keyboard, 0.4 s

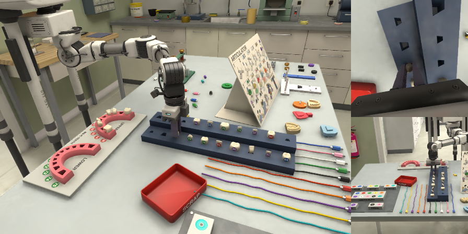R -20 482 696, 0 100 1, 39 -1 92, 16. Base. Camera 531, -3 52 86, 100 5 0

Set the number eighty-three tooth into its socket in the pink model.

> a28 r60 s4 e11 x16
